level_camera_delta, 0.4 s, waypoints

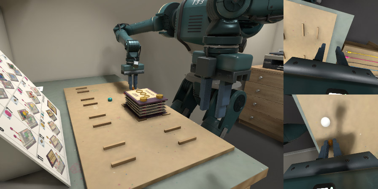R -48 261 885, -1 100 0, -89 -1 -45, 15. L 155 155 356, 0 100 0, 44 0 -90, 34. Base. Camera 1097, 0 32 95, 100 1 0

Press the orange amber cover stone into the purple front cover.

R509448464500500500492 L500500500500500500501 B499500500
